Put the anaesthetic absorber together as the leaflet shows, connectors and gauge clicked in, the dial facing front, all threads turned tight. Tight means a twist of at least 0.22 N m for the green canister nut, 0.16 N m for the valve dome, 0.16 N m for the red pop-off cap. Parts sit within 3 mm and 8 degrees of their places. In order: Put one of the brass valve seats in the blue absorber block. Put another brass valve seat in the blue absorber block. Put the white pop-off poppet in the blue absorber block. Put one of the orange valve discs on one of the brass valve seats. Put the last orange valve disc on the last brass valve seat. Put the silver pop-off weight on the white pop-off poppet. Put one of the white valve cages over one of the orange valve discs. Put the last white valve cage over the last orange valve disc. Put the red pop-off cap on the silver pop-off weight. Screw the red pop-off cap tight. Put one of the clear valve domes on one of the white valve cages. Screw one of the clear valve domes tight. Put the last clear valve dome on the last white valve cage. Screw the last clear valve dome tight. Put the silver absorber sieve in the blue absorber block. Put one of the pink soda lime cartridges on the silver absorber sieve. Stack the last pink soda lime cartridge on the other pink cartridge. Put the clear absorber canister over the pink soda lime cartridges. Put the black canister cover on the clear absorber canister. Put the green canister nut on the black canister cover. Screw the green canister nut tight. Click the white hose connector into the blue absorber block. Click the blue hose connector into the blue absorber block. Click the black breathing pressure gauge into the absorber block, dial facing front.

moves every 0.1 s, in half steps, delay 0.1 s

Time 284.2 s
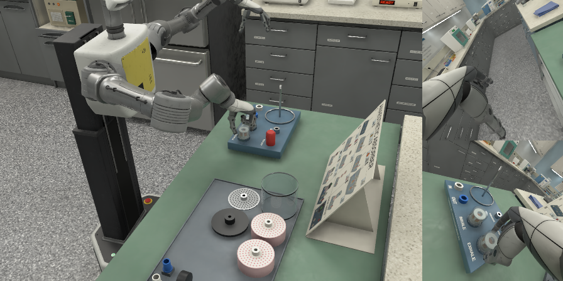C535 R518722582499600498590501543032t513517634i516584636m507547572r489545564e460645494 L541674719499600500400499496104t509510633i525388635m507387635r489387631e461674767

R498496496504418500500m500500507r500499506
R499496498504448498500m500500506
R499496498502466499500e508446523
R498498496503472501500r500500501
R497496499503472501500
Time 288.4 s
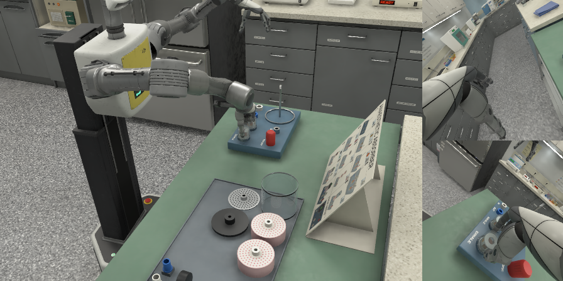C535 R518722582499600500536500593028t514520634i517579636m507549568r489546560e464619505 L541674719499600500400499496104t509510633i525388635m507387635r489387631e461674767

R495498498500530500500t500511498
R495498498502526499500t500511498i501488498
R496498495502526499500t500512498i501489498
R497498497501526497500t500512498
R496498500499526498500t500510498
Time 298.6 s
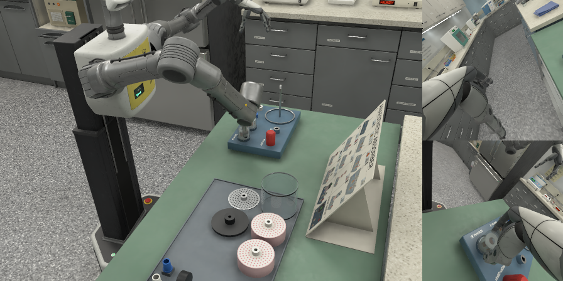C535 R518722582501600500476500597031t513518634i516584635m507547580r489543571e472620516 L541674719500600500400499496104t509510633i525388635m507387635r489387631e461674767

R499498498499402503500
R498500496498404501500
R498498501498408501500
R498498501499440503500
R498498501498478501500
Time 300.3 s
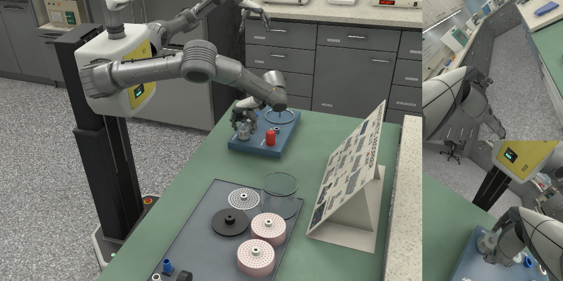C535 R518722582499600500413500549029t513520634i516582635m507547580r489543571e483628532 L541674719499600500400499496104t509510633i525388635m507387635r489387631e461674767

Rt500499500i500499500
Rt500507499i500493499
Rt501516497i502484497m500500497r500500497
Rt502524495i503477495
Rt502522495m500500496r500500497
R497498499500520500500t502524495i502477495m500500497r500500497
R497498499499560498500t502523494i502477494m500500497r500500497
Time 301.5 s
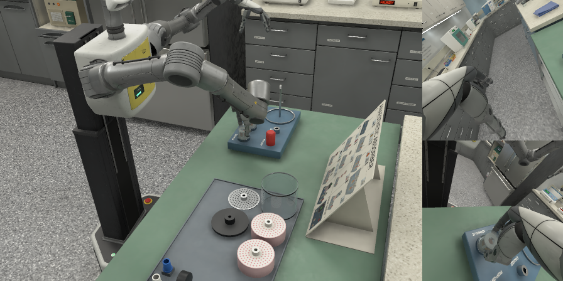C535 R518722582499600500493500600026t514521634i516578635m507547571r489544562e470621513 L541674719499600500400499496104t509510633i525388635m507387635r489387631e461674767

R496498500501604497500t502524495m500501498r500501498
R496498500502604499500t502525494m500501498r500501499
R496498500500604500500t502525494i503479495m500501499r499502499
R494498502499604498500t502525494m500501499
R494498502499604498500t502525494
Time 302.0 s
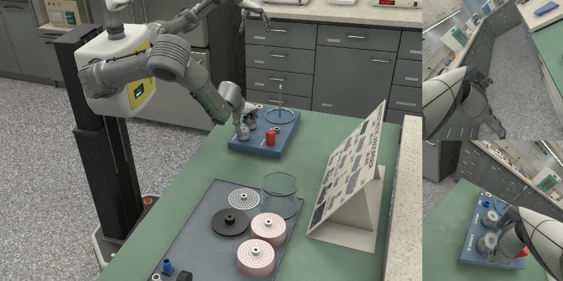C535 R519722582499600501580500561027t514520634i517578635m507548568r489547560e464613511 L541674719499600500400499496104t509510633i525388635m507387635r489387631e461674767

R494498502499602498500t502525495e528498540
R495500504497604499500t502525494
R493500503497584499500t502525494
R495500498497544499500t502526494
R497500493497514499500t502524494
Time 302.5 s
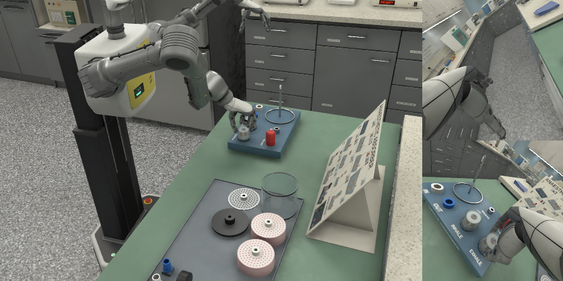C535 R518722584500600501599500490026t514522634i519578636m507549568r488547560e471612521 L541674720499600499400499495104t509510633i525388635m507387635r489387631e461674767

R496500491t502523494
Rt502523494
R497498497500500500500t502523495i499478494
Rt503523495
Rt503523495
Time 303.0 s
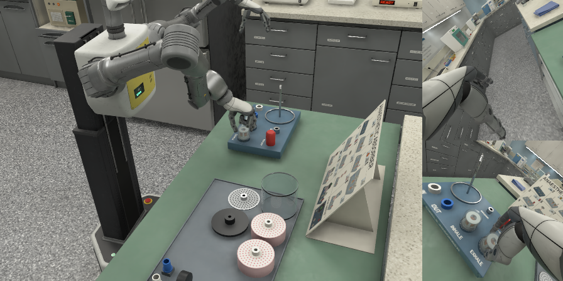C535 R518722584500600501600500491026t514522634i519578636m507549568r488547560e471613521 L541674719499600500400499496104t509510633i525388635m507387635r489387631e461673767

hold
Rt502515497i500486497
Rt501504499i500496499
Rt500499500i500501500
hold
Rt500499500i499500500
Rt500499500i499500500
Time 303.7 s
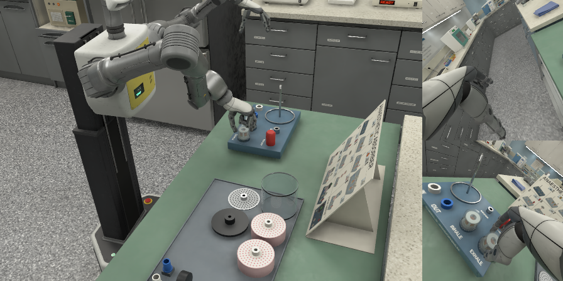C535 R518722583500600501599500490029t514520634i520581636m507549568r488547560e471612521 L541674719499600500400499496104t509510633i525388635m507387635r489387631e461674767

Rt500496500i500502500
Rt499495500i500503500
Rt500497500
Ri499501500m500499503r500499503
Ri498500500m500498507r500499505
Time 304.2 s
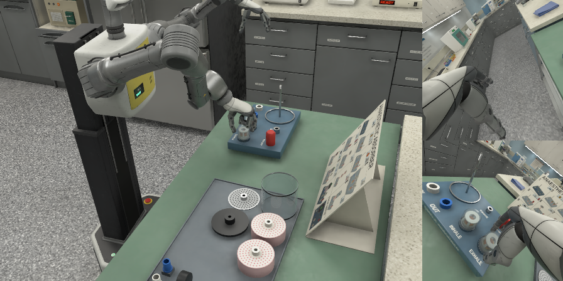C535 R518722583500600501599500490034t513516634i519584636m507548568r488547561e471612521 L541674719499600500400499496104t509510633i525388635m507387635r489387631e461674767

R498500496m500498508r500499506
R498500494498502501500i498500500m500499508r501499506
R498500494498504501500m500500506r501499505
Rr501498504
hold
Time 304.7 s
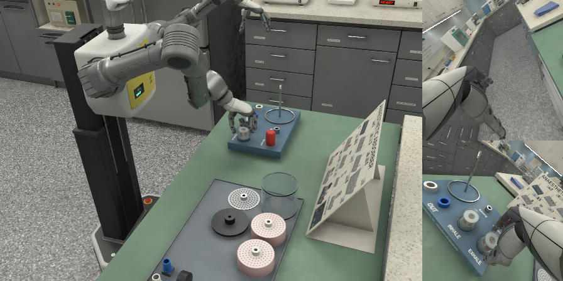C535 R518722582500600500599500488033t513516634i517585636m507547579r489544570e472612522 L541674719499600500400499496104t509510633i525388635m507387635r489387631e461674767

Rr500499502
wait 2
R497480499t500502500i499499500
R498462494502502499500t500504500i500495499r500500499e475470498
R493458468506510498500t500501500i500499500r499500500
R490462435508518499500
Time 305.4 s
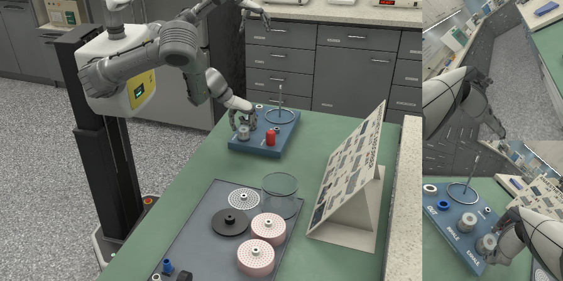C535 R518717581500600501599500486030t513519634i516582635m507547580r489543571e466608519 L541674719499600500400499496104t509510633i525388635m507387635r489387631e461674767

R487474410513524499500e440494426
R486486397514526496500e435512415
R485492393514528496500r501500500e429538400
R485496393514528496500e422542405
R485500393513528494500
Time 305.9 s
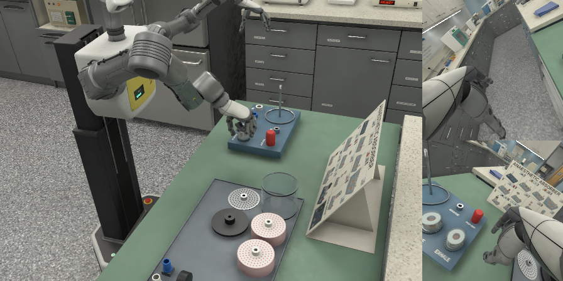C535 R515712556505599513593500463031t513518634i516583636m507547580r489543571e446613495 L541674719499600500400499496104t509510633i525388635m507387635r489387631e461674767

R486500395512530493500e418548424
R486500395512530493500
R485504393511528491500
R483508394511528491500
R485514398511528491500
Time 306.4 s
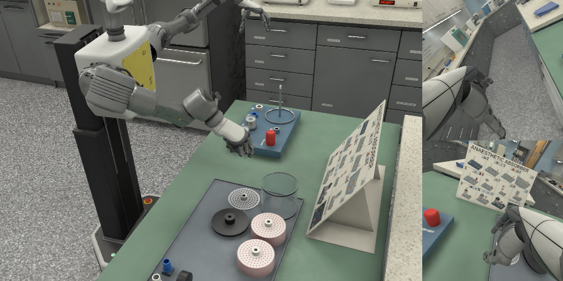C535 R512713527517596522580500440031t513518634i516583636m507547580r490544571e422624478 L541674719499600499400499496104t509510633i525388635m507387635r489387631e461674767

R487520408511526489500
R487526419509524490500
R489534437508522492500
R492540456506518493500
R494538476502512495500
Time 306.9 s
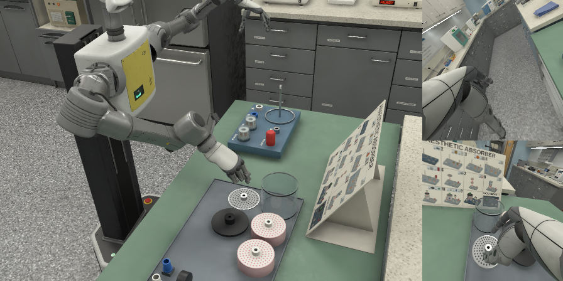C535 R509720506530592525564500423031t513518634i516583636m507547580r490544571e410633472 L541674719499600500400499496104t509510633i525388635m507387635r489387631e461674767

R496532491503508497500e507532495
R497518497501504497500e502524495
hold
R498498501
hold
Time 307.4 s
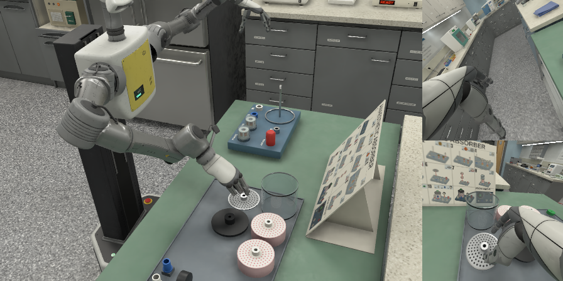C535 R509726503533591525560500420031t513518634i516583636m507547580r490544571e411638471 L541674719500600500400499496104t509510633i525388635m507387635r489387631e461674767

hold
hold
Rt501503500i500495500
Rt501506500i500492499
Rt502509500
Rt502510500i500494500
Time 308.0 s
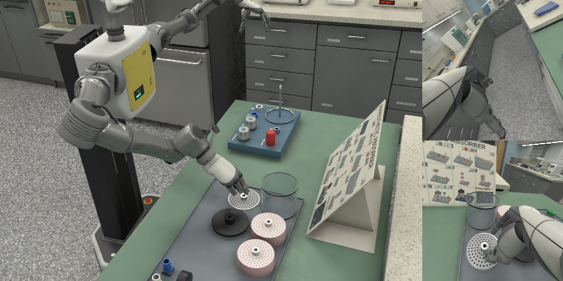C535 R509726504533591525560500420023t514523634i517577635m507547580r490544571e411638471 L541674719499600500400499496104t509510633i525388635m507387635r489387631e461674767

Rt501503500
Rt500503500i499496500
Ri500497500
Rt501509498i501490498m500500498r500500498
Rt500501500i500499500m500500501r499500500
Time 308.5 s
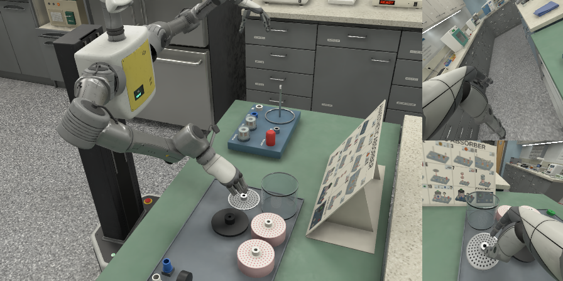C535 R509726504533591525560500420013t515530634i517571635m507547579r490544571e411638471 L541674719499600500400499496104t509510633i525388635m507387635r489387631e461674767

Rt500504499i500495499m500501500
Rt499497501i499504501m500501502r500500501
R497498499500498500500
hold
R497498499500502500500
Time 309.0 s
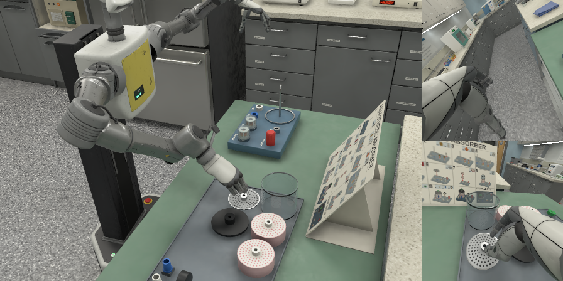C535 R509726504533591525561500421013t515530634i516571636m507547581r489544571e410637471 L541674719499600500400499496104t509510633i525388635m507387635r489387631e461674767

R501508502
R509526505
R511536506
R509536507
R506530504
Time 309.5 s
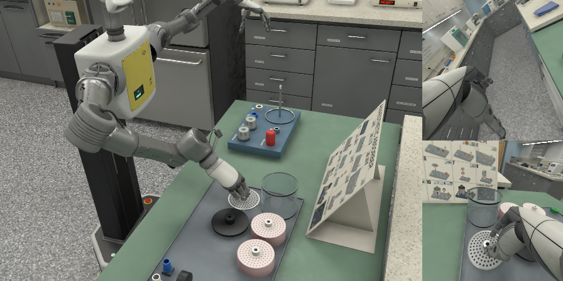C535 R511733505533591524560500420014t515530634i516571636m507547581r489544571e416642471 L541674719499600500400499496104t509510633i525388635m507387635r489387631e461674767

R501524502
R498516501
hold
hold
hold
Rt500503500i500496500
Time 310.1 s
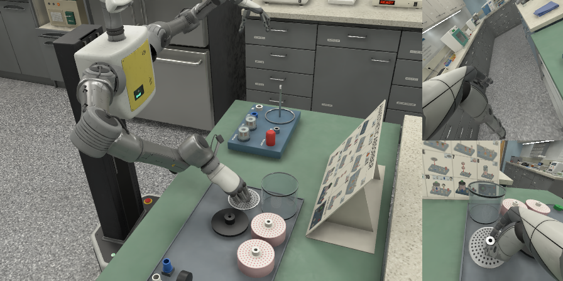C535 R512736505533591525560500420013t515530634i516571636m507547581r489544571e417645471 L541674719499600500400499496104t509510633i525388635m507387635r489387631e461674767

Rt501505500i501494500
hold
Rt501505500i501494500
Rt500501500i500497499
Rt501507498i501491497m500500498r500500499
Rt501513496i502486495m500500496r500500497
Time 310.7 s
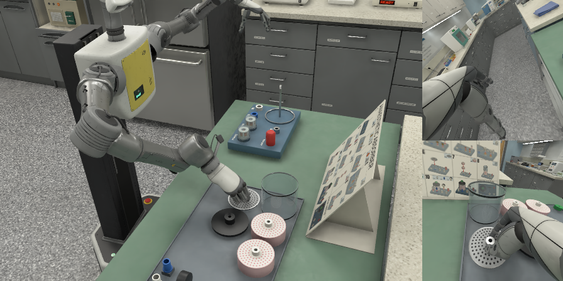C535 R512736505533591525560500420008t516533634i517566636m507548580r489544571e417645471 L541674719499600500400499496104t509510633i525388635m507387635r489387631e461674767

Rt502517495i503482494
R498484501500498500500t501516495m500500497r500500497e504486505
R498456501t501517495m500500497r500500497
R498426501500496500500t501515495i502485495m500500497r500500497
R497406499500494500500t501514496i501487496m500500497r500500497
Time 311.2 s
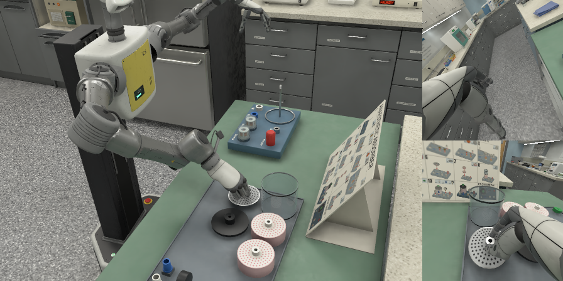C535 R512728505532591525561500421006t516534634i518565636m507548575r489544566e414639471 L541674719499600500400499496104t509510633i525388635m507387635r489387631e461674767

R499396503500492500500t501515495i501485495m500500497r500501497e466440508
R501394506500490500500t501517495i502483494m500500497r500501497e470442511
R506396515500490500500t501517495m500500497r500501497e477450512
R511400526500492500500t501517495m500500497e491454515
R515408541498492501500t501517495m500500497r500501498e507456517
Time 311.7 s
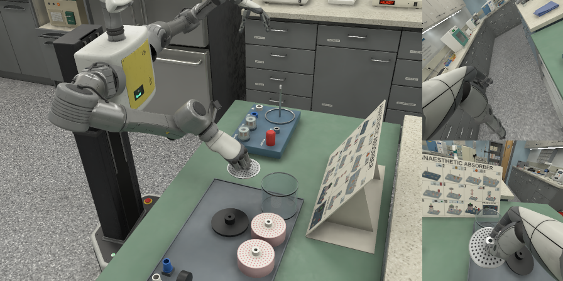C535 R513700508530591528567500426006t516534634i517565636m507548570r489545562e406624474 L541674719499600500400499496104t509510633i525388635m507387635r489387631e461674767

R520416557498492501500t501516495m500501497e526458519
R525430570500492500500t501516495r500502499e543460523
R531446582500490500500t501516495e557462528
R533464588500490500500t501517495e570468531
R535478592500492500500t501517495e578474534
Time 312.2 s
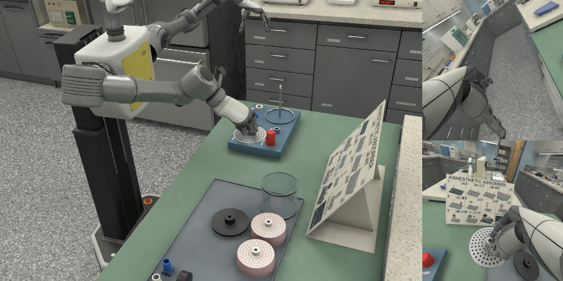C535 R521683529527591530573500432007t516534634i517565636m507549567r489547560e418614480 L541674719499600500400499496104t509510633i525388635m507387635r489387631e461674767

R536486594500492500500t501516495i503483494e582478539
R536492595502492499500t501516495e584484544
R536494595501492497500t501516495e583486547
R536498594499492498500t501517495e583492552
R536498594500490500500t501517495e578492556
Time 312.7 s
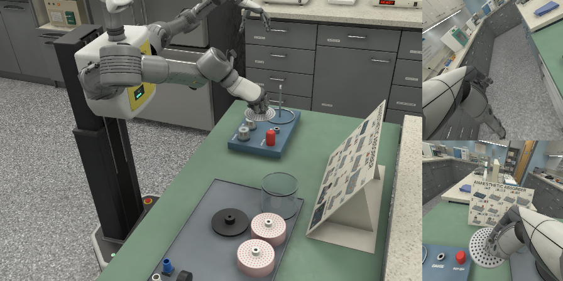C535 R532682555525591532578500438007t516534634i517565636m507549567r489547560e440609493 L541674719499600500400499496104t509510633i525388635m507387635r489387631e461674767

R534498594502490499500t501516495e573494560
R534496594501492497500t501516495e571496563
R534498594502492499500t501516495e570500566
R536498594502492499500t501516495e567502569
R536498594501492497500t501516495e561504572
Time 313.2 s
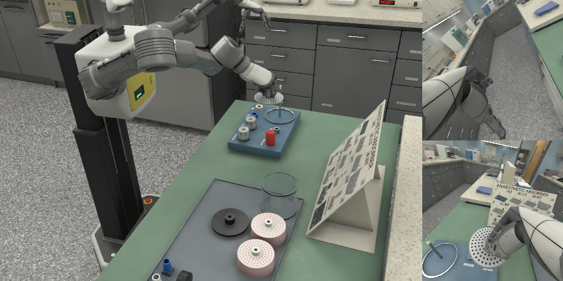C535 R543682582522591534583501444007t516534634i517565636m507549567r489547560e459607510 L541674719499600500400499496104t509510633i525388635m507387635r489387631e461674767

R536500594499492498500t501516495e557506573
R536498594500490500500t501516495e554508575
R532500591502492499500t501517495e548512573
R530504581501492497500t501517495e542516569
R526506571501494497500t501516495e537518562
